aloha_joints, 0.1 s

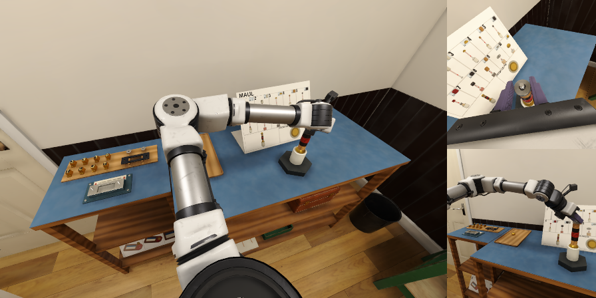R joints -39 106 92 110 126 57 -73, 856 -188 241, 76 -23 -60, -29 -96 1, 33. Torso joints 686. Base. Head 13 44. Camera 250 19 631, 70 16 -69, 23 -97 0
[-0.673, 1.851, 1.611, 1.921, 2.192, 0.988, -1.270, 0.30, 0.686, 0.000, 0.000, 0.000, 0.230, 0.767]

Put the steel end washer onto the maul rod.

[-0.672, 1.853, 1.613, 1.921, 2.190, 0.991, -1.268, 0.43, 0.686, 0.000, 0.000, 0.000, 0.229, 0.767]
